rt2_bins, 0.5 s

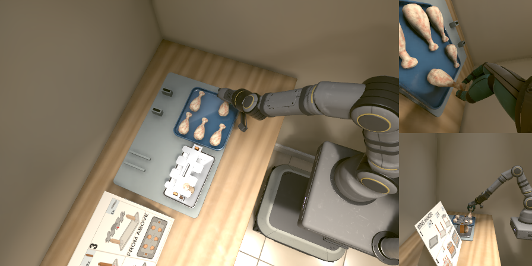R 523 -137 87, 3 -45 -90, 99 -12 9, 7, tips 13 26 104, 13 55 105, 5 37 57. Base. Camera 381 303 964, 20 -30 -93, -93 -37 -8

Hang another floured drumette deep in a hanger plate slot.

0 122 157 162 161 99 67 255 128 128 128 128 128 128 128 128 128 128 128 128
